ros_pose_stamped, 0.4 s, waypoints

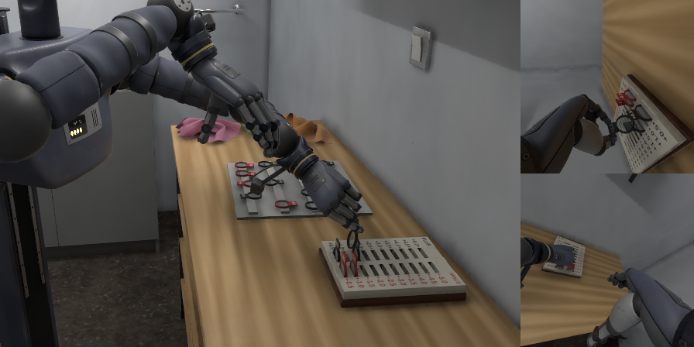R 494 -119 314, 0 0 -100, 100 0 0, 96, tips 15 -12 123, 21 106 124, 4 106 125, -13 107 122, -28 104 102. L 676 60 109, 70 30 -65, -40 92 -1, 8, tips 15 -32 124, 16 -65 125, 7 -44 64, -10 -42 58, -22 -41 52. Base. Camera 782 -933 627, -27 88 -39, 95 30 3
right_pose: {position: {x: 0.4944, y: -0.1193, z: 0.3141}, orientation: {x: -0.707, y: -0.707, z: 0.000, w: 0.000}}
right_gripper: {position: 0.0960}
right_thumb: {thumb_x: 0.0149, thumb_y: -0.0120, thumb_z: 0.1231}
right_index: {index_x: 0.0211, index_y: 0.1056, index_z: 0.1242}
right_middle: {middle_x: 0.0040, middle_y: 0.1063, middle_z: 0.1253}
right_ring: {ring_x: -0.0125, ring_y: 0.1067, ring_z: 0.1216}
right_little: {little_x: -0.0281, little_y: 0.1044, little_z: 0.1022}
left_pose: {position: {x: 0.6758, y: 0.0595, z: 0.1086}, orientation: {x: -0.188, y: 0.888, z: 0.079, w: 0.412}}
left_gripper: {position: 0.0076}
left_thumb: {thumb_x: 0.0154, thumb_y: -0.0318, thumb_z: 0.1240}
left_index: {index_x: 0.0156, index_y: -0.0645, index_z: 0.1254}
left_middle: {middle_x: 0.0066, middle_y: -0.0443, middle_z: 0.0642}
left_ring: {ring_x: -0.0103, ring_y: -0.0418, ring_z: 0.0580}
left_little: {little_x: -0.0217, little_y: -0.0412, little_z: 0.0522}
base: {forward: 0.0000, left: 0.0000, turn_left: 0.000}

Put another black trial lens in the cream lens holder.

right_pose: {position: {x: 0.4945, y: -0.1195, z: 0.3139}, orientation: {x: -0.707, y: -0.707, z: 0.000, w: 0.000}}
left_pose: {position: {x: 0.6748, y: 0.0604, z: 0.0852}, orientation: {x: -0.188, y: 0.885, z: 0.080, w: 0.418}}
left_gripper: {position: 0.0000}
left_thumb: {thumb_x: 0.0154, thumb_y: -0.0382, thumb_z: 0.1219}
left_index: {index_x: 0.0162, index_y: -0.0582, index_z: 0.1242}
left_ring: {ring_x: -0.0104, ring_y: -0.0419, ring_z: 0.0579}
left_little: {little_x: -0.0211, little_y: -0.0404, little_z: 0.0527}
